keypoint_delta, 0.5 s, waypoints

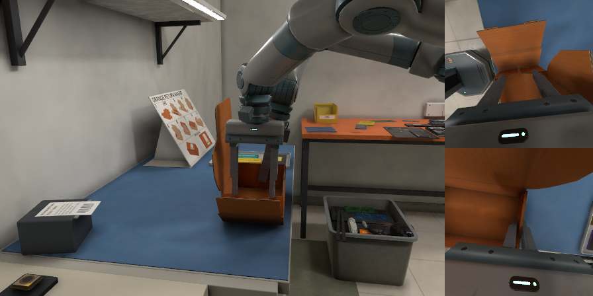R 116 329 1015, -20 98 7, 19 -4 98, 12. L 68 291 794, -2 100 0, -98 -2 18, 76. Base. Camera 374, 0 23 97, 100 2 0

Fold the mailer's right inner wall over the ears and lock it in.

R498499498502501511499501498 L497517500501502501509498498 B501500500
